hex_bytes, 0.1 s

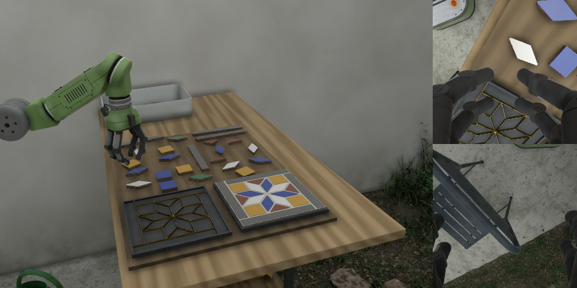R -485 493 436, 0 100 0, 35 0 94, 126, tips 18 -74 147, 18 74 147, -18 74 147, -18 -74 147. L -275 493 1037, 0 100 -1, 66 0 75, 24, tips 18 20 147, 18 -20 146, -18 -20 146, -18 20 146. Base. Camera 630, -2 41 91, 100 5 0

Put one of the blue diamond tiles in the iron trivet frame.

800800800800800800000800800800800800800800800800800800800841857801802800717CEA800800800800800800800800800800800800800800800
